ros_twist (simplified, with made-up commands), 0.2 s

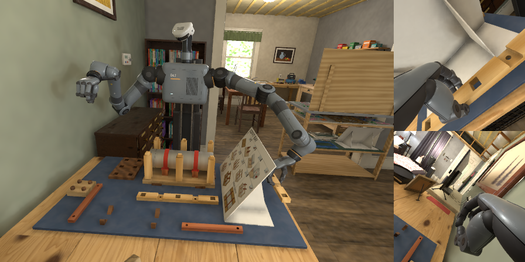R 539 -360 1125, 42 4 -91, 90 8 42, 0, tips 16 40 107, 24 51 109, 6 44 69, -13 41 61. L 514 504 798, 15 2 -99, -3 100 1, 30, tips 17 -25 123, 26 -71 124, 6 -71 125, -14 -66 121. Base. Camera 1332 159 1322, -94 -5 -34, -7 100 5

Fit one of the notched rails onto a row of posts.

right_twist: {linear: {x: 0.000, y: 0.000, z: 0.000}, angular: {x: 0.00, y: 0.00, z: 0.00}}
right_gripper: {position: 0.000}
right_thumb: {thumb_x: 0.000, thumb_y: 0.000, thumb_z: 0.000}
right_index: {index_x: 0.000, index_y: 0.000, index_z: 0.000}
right_middle: {middle_x: 0.000, middle_y: 0.000, middle_z: 0.000}
right_ring: {ring_x: 0.000, ring_y: 0.000, ring_z: 0.000}
left_twist: {linear: {x: -0.001, y: -0.003, z: 0.236}, angular: {x: 0.00, y: 0.00, z: 0.00}}
left_gripper: {position: 0.015}
left_thumb: {thumb_x: 0.000, thumb_y: 0.000, thumb_z: 0.000}
left_index: {index_x: 0.000, index_y: 0.000, index_z: 0.000}
left_middle: {middle_x: 0.000, middle_y: 0.000, middle_z: 0.000}
left_ring: {ring_x: 0.000, ring_y: 0.000, ring_z: 0.000}
cmd_vel: {linear: {x: 0.000, y: 0.000}, angular: {z: 0.00}}
